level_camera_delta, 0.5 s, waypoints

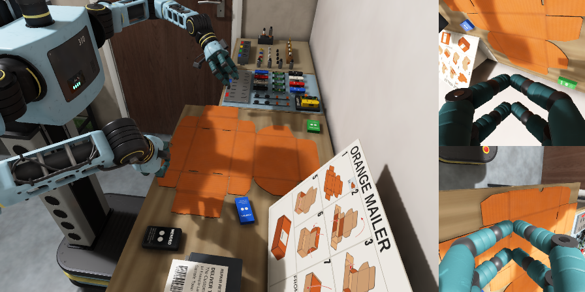R -155 514 528, 9 80 59, 11 -60 79, 0, tips 19 -5 130, 19 8 131, -19 7 130, -19 -7 130. L 36 451 848, 48 55 -68, 46 50 73, 0, tips 19 5 131, 19 -8 131, -19 -7 130, -19 6 131. Base. Camera 634, 0 66 75, 100 0 0

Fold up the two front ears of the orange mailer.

R500500500t500501499i500497498m500497499r500503499 L375563555516508576501t500499499i500503498m500503498r500497498 B500500500
